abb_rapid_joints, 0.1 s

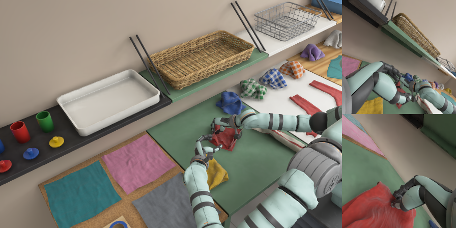R joints 45 4 -37 64 8 -44 46, 607 50 25, 32 14 -94, 86 37 35, 0, tips 11 28 105, 21 38 104, 4 42 107. L joints 1 60 -10 114 142 -32 12, 426 223 208, 0 -99 -17, -100 0 0, 45, tips 13 -11 104, 18 -68 105, 3 -68 105. Torso joints 237. Base. Camera -147 796 1028, 64 -42 -65, -58 -81 -4
T_ROB_R: MoveAbsJ [44.8,3.9,-37.3,64.4,8.4,-43.6,46.0], vmax, fine, tool0;
T_ROB_R: g_MoveTo 0.0;
T_ROB_R: Set_thumb [10.8,27.8,105.1];
T_ROB_R: Set_index [21.3,38.3,104.3];
T_ROB_R: Set_middle [4.2,41.9,107.3];
T_ROB_L: MoveAbsJ [0.7,60.3,-9.8,114.0,142.1,-31.9,11.7], vmax, fine, tool0;
T_ROB_L: g_MoveTo 44.7;
T_ROB_L: Set_thumb [12.9,-10.8,104.2];
T_ROB_L: Set_index [17.8,-68.1,105.3];
T_ROB_L: Set_middle [3.2,-68.0,104.8];
Set_torso [237.4];
Set_base [0.0,0.0,0.0];

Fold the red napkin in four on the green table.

T_ROB_R: MoveAbsJ [48.5,-0.8,-33.0,53.8,-2.7,-40.0,52.6], vmax, fine, tool0;
T_ROB_R: Set_thumb [14.1,47.0,98.8];
T_ROB_R: Set_index [16.7,30.1,100.8];
T_ROB_R: Set_middle [4.2,32.6,102.4];
T_ROB_L: g_MoveTo 44.9;
T_ROB_L: Set_thumb [12.9,-10.7,104.2];
T_ROB_L: Set_index [17.7,-68.6,105.3];
T_ROB_L: Set_middle [3.3,-68.1,104.7];
Set_base [-0.1,0.0,0.0];
